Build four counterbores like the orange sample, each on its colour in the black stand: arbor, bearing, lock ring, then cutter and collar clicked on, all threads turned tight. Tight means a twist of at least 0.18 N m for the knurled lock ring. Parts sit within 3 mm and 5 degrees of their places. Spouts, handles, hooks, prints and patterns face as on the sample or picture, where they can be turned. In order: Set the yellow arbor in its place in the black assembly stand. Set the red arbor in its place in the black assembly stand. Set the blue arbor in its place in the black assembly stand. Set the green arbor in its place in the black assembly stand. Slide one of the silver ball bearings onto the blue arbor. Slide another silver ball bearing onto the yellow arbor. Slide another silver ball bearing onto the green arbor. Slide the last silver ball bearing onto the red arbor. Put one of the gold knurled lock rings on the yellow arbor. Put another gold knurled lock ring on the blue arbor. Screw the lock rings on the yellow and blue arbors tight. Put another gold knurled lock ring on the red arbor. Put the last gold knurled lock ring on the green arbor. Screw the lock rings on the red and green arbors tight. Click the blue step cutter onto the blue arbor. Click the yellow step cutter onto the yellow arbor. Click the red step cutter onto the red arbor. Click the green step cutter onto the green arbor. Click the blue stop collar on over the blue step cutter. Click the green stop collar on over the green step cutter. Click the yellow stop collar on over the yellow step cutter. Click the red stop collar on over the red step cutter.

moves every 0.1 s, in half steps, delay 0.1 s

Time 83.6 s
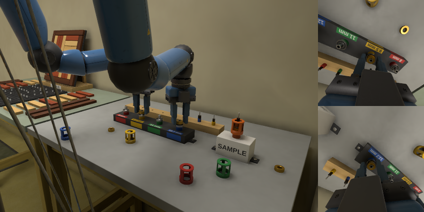C517 R515573439500600500405500468033e482514367 L480573467500600500404500529033e411513428

R500500500500392500500 L500498500500392500500
R498498499500392500500 L498498499500392500500
R498498499500392500500 L498498499500392500500
R501500498500392500500 L500500500499392502500
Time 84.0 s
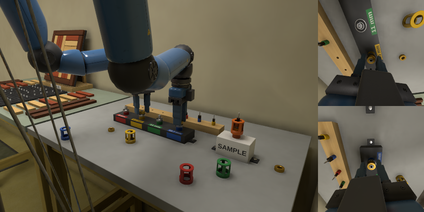C517 R515572439500600500460500408033e482514367 L480572467500600500414500448033e410513428

R501500498500392500500 L500500500499392502500
R500498500500392500500 L500498500500392500500
R500498500500392500500 L500498500500392500500
R500498500500392500500 L500500500500392500500
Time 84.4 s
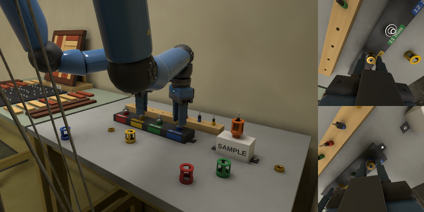C517 R515572439500600500532500405033e482514366 L480572467500600500470500404033e411513428

R500498500500392500500 L500500500500392500500
R500498500500392500500 L501498498500392500500
R500500500500392500500 L500498500500392500500
R500500500500392500500 L500500500500394500500
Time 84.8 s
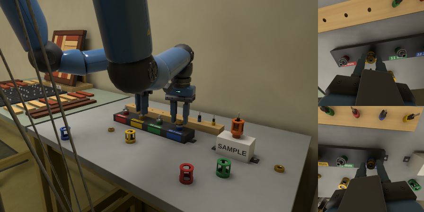C517 R515572439500600500595500469033e482514366 L480572467500600500559500420033e411513428

R500498500500392500500 L500500500500392500500
R500498500500392500500 L500498500500392500500
R500498500500392500500 L500498500500392500500
R498500499500392500500 L500498500500392500500
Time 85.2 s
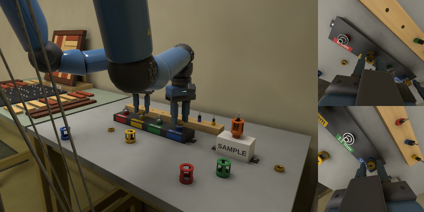C517 R515572439500600500587500550033e482514367 L480572467500600500599500490033e411513428

R500500500500400500467 L500498500500400500467
R500500500500438500500 L500500500500438500500
R500498500
hold
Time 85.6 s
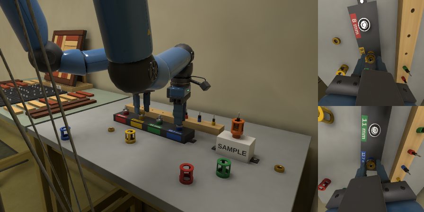C517 R515572439500600500539500592031e482514367 L480572467500600500585500552033e411513428

hold
hold
R500498500500508500500 L500498500500508500500
R500498500500546500500 L500498500500546500500
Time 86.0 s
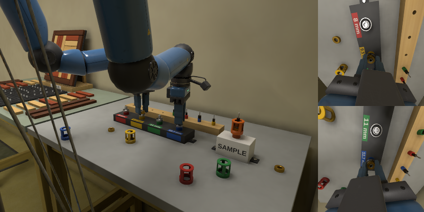C517 R515572439500600500535500594023e482514367 L480572467500600499583500555023e411513428

R500500500500586500500 L500500500501586498500
R500500500500604500500 L500500500501604498500
R500500500500608500500 L500500500500608500500
R500500500500608500500 L500500500500608500500
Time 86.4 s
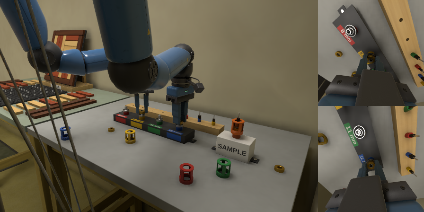C517 R515572439500600500579500561023e482514367 L480572467500600500600500503023e411513428

R500500500500608500500 L500500500500608500500
R500500500500608500500 L500500500500608500500
R500500500500608500500 L500500500500608500500
R500500500500608500500 L500500500500608500500
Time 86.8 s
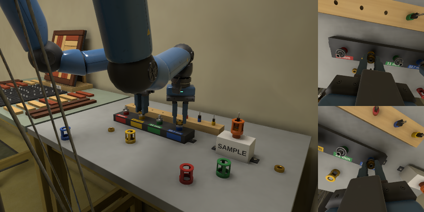C517 R515572439500600500598500483023e482514366 L480572467500600500570500428023e411513428

R500500500500608500500 L500500500500608500500
R502500501500608500500 L500500500500608500500
R502500501500608500500 L500500500500608500500
R502500501500608500500 L500500500500608500500
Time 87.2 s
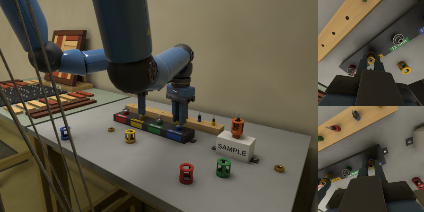C517 R515572439500600500554500416023e482514366 L480572467500600500494500400023e411513428

R502500501500608500500 L500500500500608500500
R502500501500608500500 L500500500500608500500
R502500501500608500500 L500500500500608500500
R500500500500608500500 L499500502500608500500
